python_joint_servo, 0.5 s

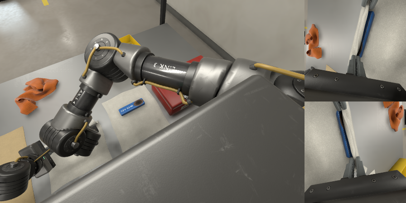R joints 80 -24 -116 95 -82 -46 123, 418 120 44, 57 14 -81, 82 0 58, 8. L joints 66 58 -110 134 -27 -61 37, 417 264 42, 56 -14 -81, -82 0 -57, 2. Torso joints 764. Base. Head -31 61. Camera 106 -33 641, 41 -25 -87, -52 -86 0
right.servo_j([1.388, -0.411, -2.027, 1.665, -1.425, -0.800, 2.143])
right.gripper.move(0.008)
left.servo_j([1.158, 1.006, -1.919, 2.340, -0.476, -1.071, 0.649])
left.gripper.move(0.002)
torso.move(0.764)
base.move(0.000, 0.000, 0.000)
head.move(-0.543, 1.065)

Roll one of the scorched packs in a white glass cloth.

right.servo_j([1.401, -0.389, -2.008, 1.676, -1.373, -0.730, 2.097])
right.gripper.move(0.007)
left.servo_j([1.263, 0.952, -1.981, 2.339, -0.672, -1.005, 0.894])
left.gripper.move(0.000)
